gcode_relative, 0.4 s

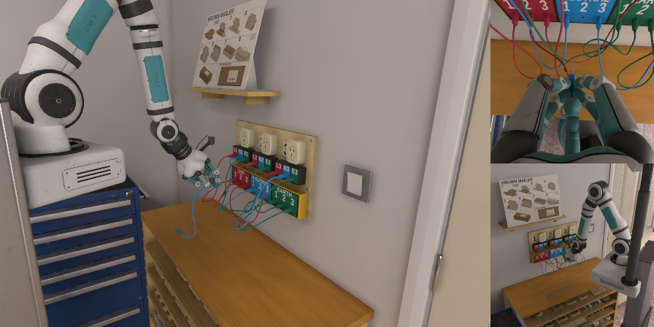R 512 -60 251, 57 -21 -80, -81 -32 -49, 16, tips 0 -18 147, 17 -5 147, 4 7 144, 12 -17 93, -10 -2 144. Camera -250 -697 593, 81 53 -26, 55 -84 2

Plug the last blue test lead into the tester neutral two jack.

G91 G1 X48.0 Y-46.2 Z-10.5 A-0.1 B-7.3 C-3.2 S11.7
